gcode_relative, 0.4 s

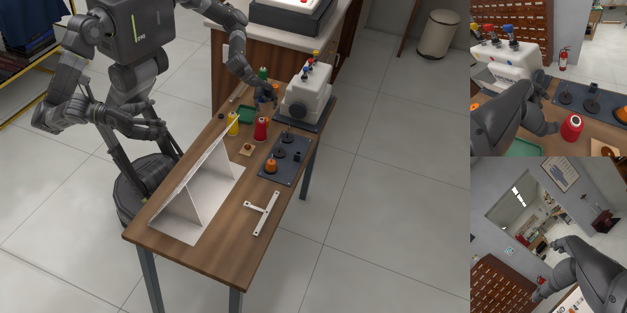R 501 -352 487, 46 88 -7, 89 -46 6, 96, tips 15 -12 123, 21 106 124, 4 106 125, -13 107 122, -28 104 102. L 468 255 128, 45 -31 -84, -58 -82 0, 35, tips 15 -12 125, 15 -81 125, 6 -44 74, -10 -41 67, -21 -39 59. Base. Camera 1235 -917 1240, -43 55 -71, 77 64 3

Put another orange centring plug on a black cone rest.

T1 G91 G1 X-0.4 Y0.2 Z0.2
T2 G91 G1 X-16.8 Y22.4 Z-40.2 A-0.7 B-1.4 C1.7 S35.4
